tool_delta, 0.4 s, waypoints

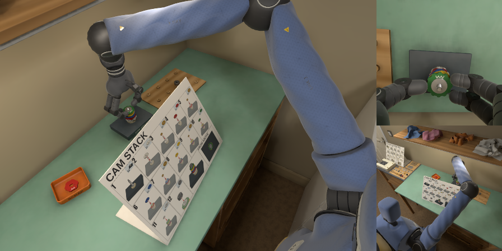R -259 650 661, 0 100 -1, -60 0 -80, 35, tips 0 -31 159, 15 27 160, -15 28 160. Base. Camera 738, -3 75 66, 100 3 0

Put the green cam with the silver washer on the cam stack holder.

R500501503500500500504t500497500i500502500m500502500 B500500500
